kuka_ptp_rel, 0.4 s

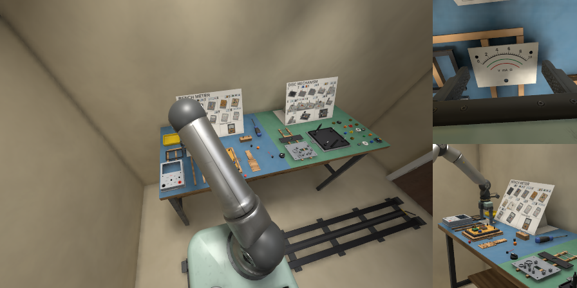R joints -27 50 -21 90 23 44 -3, 601 128 29, 0 0 -100, -1 -100 0, 109. Torso joints 518. Base. Head -14 48. Camera 9 131 727, 64 -16 -75, -24 -97 0

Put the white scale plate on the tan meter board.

PTP_REL {A1 0.24, A2 0.87, A3 0.36, A4 -0.13, A5 0.24, A6 -0.77, A7 -0.15}
